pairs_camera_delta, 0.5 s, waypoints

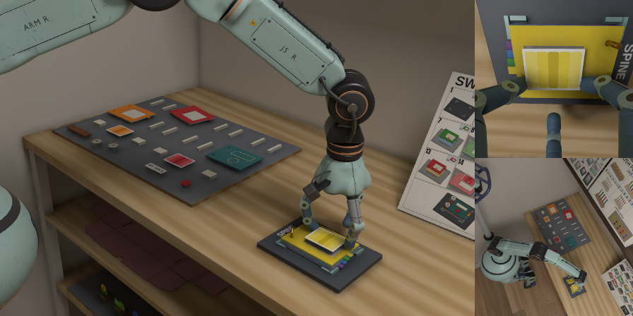R 182 126 963, 2 89 46, -28 -44 85, 59, tips 0 -43 146, 37 20 146, -24 14 147. Base. Camera 580, 2 -90 -44

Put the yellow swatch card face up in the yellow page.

position x=+0 y=+0 z=+0 rotation rx=-0.2 ry=+0.6 rz=+0.0 grip=+16 thumb thumb_x=+0 thumb_y=-15 thumb_z=-1 index index_x=+12 index_y=+7 index_z=-1 middle middle_x=+0 middle_y=+0 middle_z=+0 | base forward=+0 left=+0 turn_left=+0.0
